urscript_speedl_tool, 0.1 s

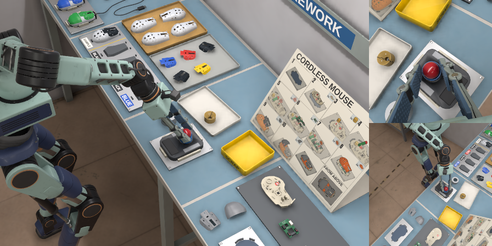R 4 1264 1066, 55 83 -8, -13 -1 -99, 38. Camera 1334, 0 75 66, 100 0 0

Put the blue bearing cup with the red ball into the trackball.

speedl(in_tool([-0.016, -0.001, 0.026, 0.00, 0.00, 0.00]), a=5)
rq_move(202)
